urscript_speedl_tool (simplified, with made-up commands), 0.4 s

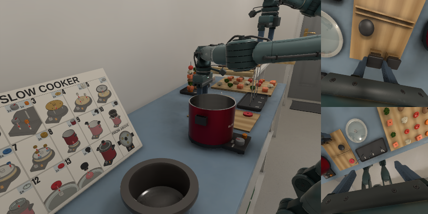R 475 113 967, 0 100 0, 70 0 71, 110. L 180 337 885, -1 100 -1, -60 -2 -80, 41. Base. Camera 399, -2 38 92, 100 4 0

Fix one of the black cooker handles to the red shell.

right: speedl(in_tool([0.000, 0.000, 0.000, 0.00, 0.00, 0.00]), a=5)
right: rq_move(0)
left: speedl(in_tool([0.000, 0.000, -0.047, 0.00, 0.00, 0.00]), a=5)
left: rq_move(183)
set_base([0.000, 0.000, 0.000])
